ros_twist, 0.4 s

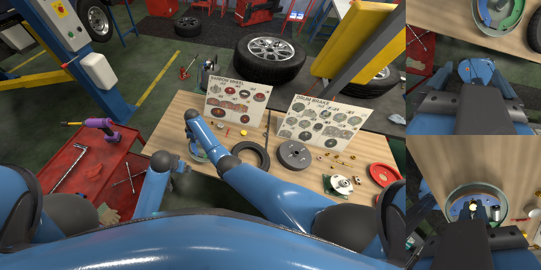R 556 70 110, -1 -1 -100, 96 -28 -1, 16. L 334 123 220, 25 -9 -96, -19 -98 4, 94. Base. Camera 100 2 892, 53 2 -85, 3 -100 0

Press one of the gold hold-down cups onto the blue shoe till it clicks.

right_twist: {linear: {x: -0.004, y: -0.005, z: -0.022}, angular: {x: 0.00, y: 0.00, z: 0.00}}
right_gripper: {position: 0.000}
left_twist: {linear: {x: 0.000, y: 0.000, z: 0.000}, angular: {x: 0.00, y: 0.00, z: 0.00}}
left_gripper: {position: 0.094}
cmd_vel: {linear: {x: 0.000, y: 0.000}, angular: {z: 0.000}}
